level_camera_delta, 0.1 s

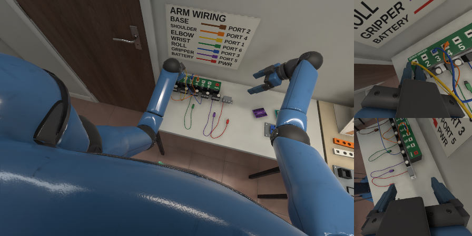R 373 619 493, -49 84 24, 44 0 90, 94. L 11 692 624, 15 80 58, 58 40 -71, 12. Camera 817, 0 90 44, 100 0 0

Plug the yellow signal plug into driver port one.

R500500500 L503511509485458473488
